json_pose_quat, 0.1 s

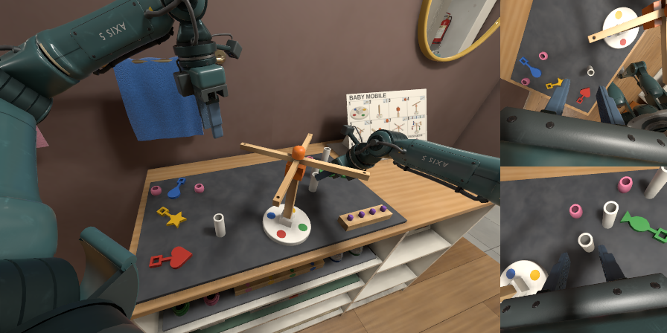R 646 57 950, 29 52 -80, 86 -51 -2, 46. L 403 293 1158, 7 -4 -100, -49 -87 0, 44. Base. Head 28 36. Camera 107 41 1326, 72 38 -58, 47 -88 0
{"right": {"position": [0.646, 0.057, 0.950], "rotation": [0.163, -0.825, -0.469, -0.271], "gripper": 0.046}, "left": {"position": [0.403, 0.293, 1.158], "rotation": [0.009, 0.966, -0.256, 0.041], "gripper": 0.044}, "base": [0.000, 0.000, 0.000], "head": [0.492, 0.622]}

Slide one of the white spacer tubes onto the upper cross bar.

{"right": {"position": [0.650, 0.059, 0.946], "rotation": [0.162, -0.825, -0.468, -0.271]}, "head": [0.489, 0.622]}
